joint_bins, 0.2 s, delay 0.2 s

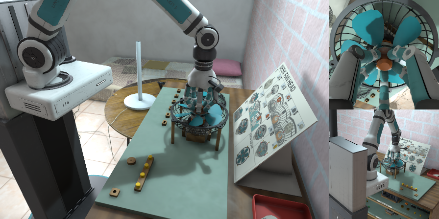R joints -23 28 104 0 48 -152, 549 204 142, 0 0 -100, -100 10 0, 31, tips 0 -23 146, 23 -7 146, 13 19 147, -14 19 146, -22 -7 146. Torso joints 674. Base. Camera 731 -505 567, -35 78 -52, 91 41 0

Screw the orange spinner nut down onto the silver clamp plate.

128 129 127 127 129 170 19 128 125 128 131 127 128 130 131 127 129 126 128 125 128 128 128 128 128 128
